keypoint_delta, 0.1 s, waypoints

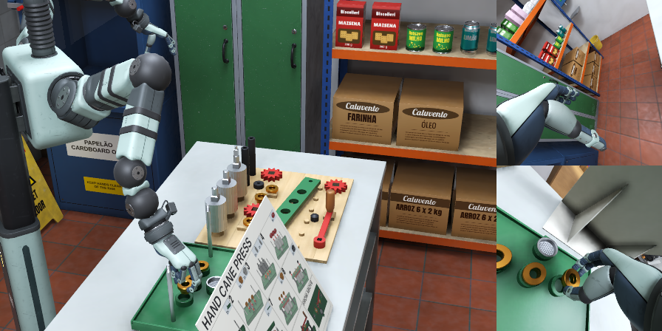R -162 944 1242, 0 100 -1, 79 -1 -61, 28, tips 12 17 104, 21 59 105, 5 58 105, -8 36 47. L -314 766 2249, 0 100 0, -87 0 -50, 81, tips 13 10 103, 18 -89 104, 3 -89 105, -11 -90 102. Base. Camera 1013, -1 47 88, 100 3 0

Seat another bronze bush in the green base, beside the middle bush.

R493503497513500493490500512t502518496i498489497m501493497r500499501 L501500500 B500499500
